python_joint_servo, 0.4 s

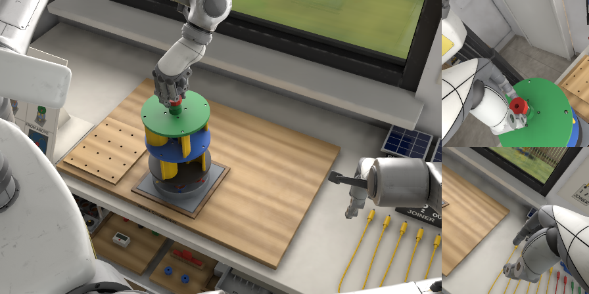R joints 95 59 -110 96 -78 22 -161, 631 -105 268, -10 15 -98, 83 56 0, 23, tips 14 24 134, 16 78 136, 7 46 80, -11 43 71. L joints 89 70 -103 88 -53 96 34, 502 328 305, 1 -1 -100, 99 14 0, 14, tips 15 -28 134, 16 -69 135, 7 -47 75, -11 -44 67. Torso joints 833. Camera 39 -471 1086, 42 56 -72, 80 -60 0
right.servo_j([1.662, 1.025, -1.916, 1.669, -1.363, 0.375, -2.802])
right.gripper.move(0.023)
right.move_thumb(0.014, 0.024, 0.134)
right.move_index(0.016, 0.078, 0.136)
right.move_middle(0.007, 0.046, 0.080)
right.move_ring(-0.011, 0.043, 0.071)
left.servo_j([1.551, 1.227, -1.804, 1.537, -0.925, 1.675, 0.600])
left.gripper.move(0.014)
left.move_thumb(0.015, -0.028, 0.134)
left.move_index(0.016, -0.069, 0.135)
left.move_middle(0.007, -0.047, 0.075)
left.move_ring(-0.011, -0.044, 0.067)
torso.move(0.833)

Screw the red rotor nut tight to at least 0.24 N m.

right.servo_j([1.663, 1.026, -1.916, 1.671, -1.363, 0.376, -2.801])
right.gripper.move(0.022)
right.move_thumb(0.014, 0.023, 0.134)
right.move_middle(0.007, 0.047, 0.080)
left.servo_j([1.641, 1.144, -1.798, 1.699, -1.329, 1.813, 0.016])
left.gripper.move(0.000)
left.move_thumb(0.017, -0.052, 0.127)
left.move_index(0.020, -0.045, 0.126)
left.move_middle(0.007, -0.047, 0.071)
left.move_ring(-0.011, -0.045, 0.063)
